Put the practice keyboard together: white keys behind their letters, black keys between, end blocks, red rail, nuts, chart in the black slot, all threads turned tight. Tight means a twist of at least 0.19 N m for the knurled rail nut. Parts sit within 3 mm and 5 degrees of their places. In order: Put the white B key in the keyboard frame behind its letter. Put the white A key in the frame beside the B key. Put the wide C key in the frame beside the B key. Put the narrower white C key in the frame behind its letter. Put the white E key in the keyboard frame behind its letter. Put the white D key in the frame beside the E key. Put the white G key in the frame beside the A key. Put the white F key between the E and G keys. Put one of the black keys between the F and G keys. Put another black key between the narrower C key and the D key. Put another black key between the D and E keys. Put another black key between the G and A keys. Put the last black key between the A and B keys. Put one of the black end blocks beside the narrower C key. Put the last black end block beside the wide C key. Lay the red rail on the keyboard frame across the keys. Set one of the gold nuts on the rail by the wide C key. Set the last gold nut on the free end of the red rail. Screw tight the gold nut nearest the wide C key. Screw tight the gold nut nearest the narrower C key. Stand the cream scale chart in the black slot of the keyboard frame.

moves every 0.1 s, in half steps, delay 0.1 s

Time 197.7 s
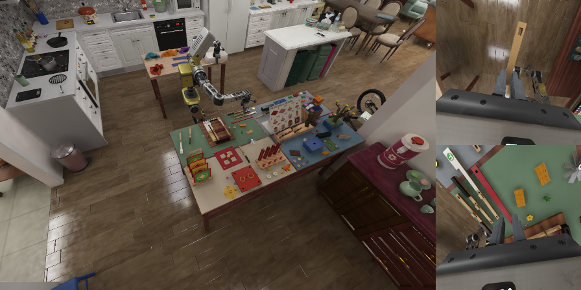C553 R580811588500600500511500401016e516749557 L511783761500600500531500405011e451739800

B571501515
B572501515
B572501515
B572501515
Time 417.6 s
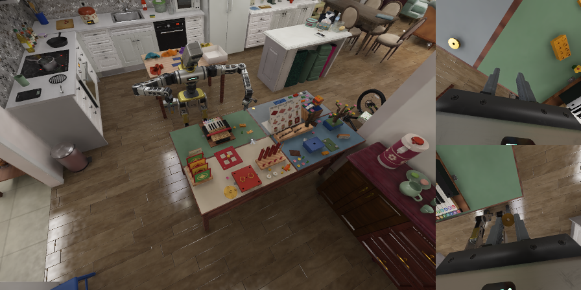C553 R404784550500600500406500465025e337741573 L586828616500600500445500416036e566751682

L576508576500438500500
L576506576500440500500
L572508573500442500500
L560518562500450500500
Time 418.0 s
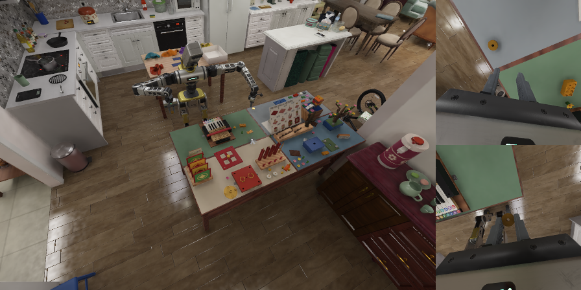C553 R405784550500600500406500465025e337741573 L602829632500600500488500401036e564751689

L547526547500462500500
L527528526500480500500
L511528510501492497500
L502518503
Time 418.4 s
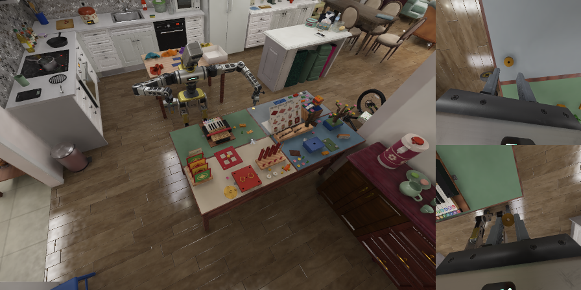C553 R405784550500600500406500465025e337741573 L609835639500600500508500400036e564751688

L500504500500500500500
hold
hold
hold
L502506499
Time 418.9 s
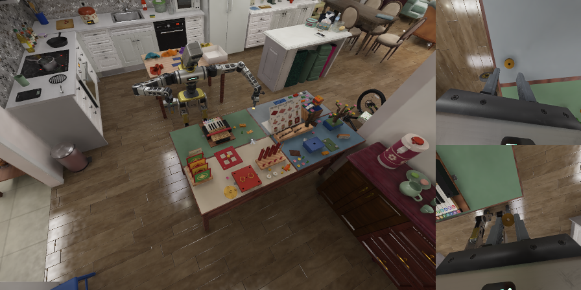C553 R405784550500600500406500465025e337741573 L609836639500600500508500400036e564751688

L506514499
L507524500
L504530500
L503532501
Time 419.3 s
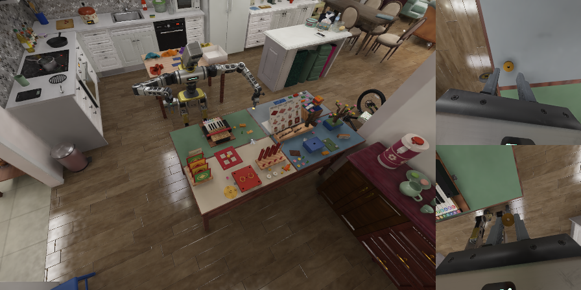C553 R405784550500600500406500465025e337741573 L610841639500600500508500400036e565752684

L500532500
L500534500
L500532500
L500524500
